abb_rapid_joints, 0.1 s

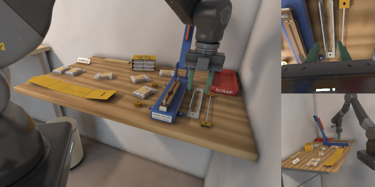R joints -24 45 79 0 56 -32, 581 161 68, 0 0 -100, 82 -57 0, 44. Torso joints 470. Base. Camera 291 -281 309, 18 86 -47, 98 -20 1
MoveAbsJ [-23.9,45.5,78.9,0.1,55.6,-31.6], vmax, fine, tool0;
g_MoveTo 44.1;
Set_torso [470.2];
Set_base [0.0,0.0,0.0];

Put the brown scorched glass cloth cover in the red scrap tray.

MoveAbsJ [-24.7,40.0,83.9,0.2,56.3,-30.9], vmax, fine, tool0;
Set_base [0.0,-0.1,0.0];
